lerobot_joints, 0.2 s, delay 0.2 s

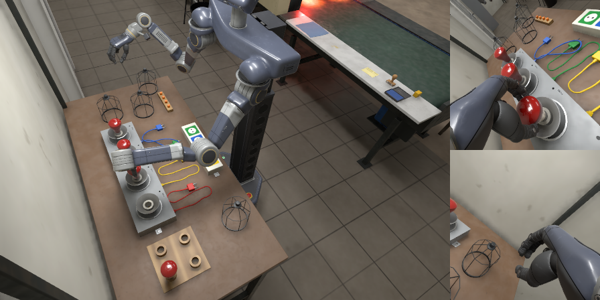R joints 78 38 -32 107 61 -87 -25, 452 -429 278, 34 5 -94, 93 14 34, 20, tips 15 29 124, 24 65 126, 7 64 125, -10 40 66, -21 39 59. L joints 16 59 -27 48 61 -102 -85, 576 146 151, 0 0 -100, 13 99 0, 50, tips 16 -14 124, 23 -79 125, 6 -79 125, -10 -43 56, -22 -42 51. Torso joints 628. Base. Camera 610 877 1117, -34 -52 -78, -88 48 6
{"right_j1.pos": 78.0, "right_j2.pos": 38.4, "right_j3.pos": -31.7, "right_j4.pos": 107.1, "right_j5.pos": 60.5, "right_j6.pos": -87.3, "right_j7.pos": -25.1, "right_grip.pos": 21, "right_thumb_x.pos": 14.8, "right_thumb_y.pos": 29.2, "right_thumb_z.pos": 124.0, "right_index_x.pos": 23.8, "right_index_y.pos": 64.8, "right_index_z.pos": 125.9, "right_middle_x.pos": 6.5, "right_middle_y.pos": 64.3, "right_middle_z.pos": 125.3, "right_ring_x.pos": -9.9, "right_ring_y.pos": 40.4, "right_ring_z.pos": 65.9, "right_little_x.pos": -21.1, "right_little_y.pos": 39.1, "right_little_z.pos": 59.4, "left_j1.pos": 15.9, "left_j2.pos": 58.5, "left_j3.pos": -26.6, "left_j4.pos": 48.2, "left_j5.pos": 61.0, "left_j6.pos": -102.0, "left_j7.pos": -85.1, "left_grip.pos": 52, "left_thumb_x.pos": 16.0, "left_thumb_y.pos": -13.5, "left_thumb_z.pos": 124.5, "left_index_x.pos": 23.4, "left_index_y.pos": -78.8, "left_index_z.pos": 125.5, "left_middle_x.pos": 6.3, "left_middle_y.pos": -78.9, "left_middle_z.pos": 125.3, "left_ring_x.pos": -9.9, "left_ring_y.pos": -43.0, "left_ring_z.pos": 55.6, "left_little_x.pos": -21.7, "left_little_y.pos": -41.6, "left_little_z.pos": 50.5, "t1.pos": 627.5, "forward.pos": 0.0, "left.pos": 0.0, "turn_left.pos": 0.0}

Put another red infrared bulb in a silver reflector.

{"right_j1.pos": 78.0, "right_j2.pos": 38.4, "right_j3.pos": -31.7, "right_j4.pos": 107.0, "right_j5.pos": 60.5, "right_j6.pos": -87.3, "right_j7.pos": -25.1, "right_grip.pos": 22, "right_thumb_x.pos": 15.6, "right_thumb_y.pos": 29.2, "right_thumb_z.pos": 124.0, "right_index_x.pos": 23.8, "right_index_y.pos": 64.9, "right_index_z.pos": 125.9, "right_middle_x.pos": 6.5, "right_middle_y.pos": 64.4, "right_middle_z.pos": 125.3, "right_ring_x.pos": -9.9, "right_ring_y.pos": 40.4, "right_ring_z.pos": 65.3, "right_little_x.pos": -20.8, "right_little_y.pos": 39.1, "right_little_z.pos": 59.5, "left_j1.pos": 16.0, "left_j2.pos": 58.5, "left_j3.pos": -26.5, "left_j4.pos": 48.2, "left_j5.pos": 60.9, "left_j6.pos": -102.0, "left_j7.pos": -85.0, "left_grip.pos": 56, "left_thumb_x.pos": 16.0, "left_thumb_y.pos": -11.4, "left_thumb_z.pos": 124.4, "left_index_x.pos": 23.8, "left_index_y.pos": -81.4, "left_index_z.pos": 125.5, "left_middle_x.pos": 6.3, "left_middle_y.pos": -81.7, "left_middle_z.pos": 125.3, "left_ring_x.pos": -10.0, "left_ring_y.pos": -43.2, "left_ring_z.pos": 55.2, "left_little_x.pos": -21.3, "left_little_y.pos": -41.6, "left_little_z.pos": 50.6, "t1.pos": 627.6, "forward.pos": 0.0, "left.pos": 0.0, "turn_left.pos": 0.0}
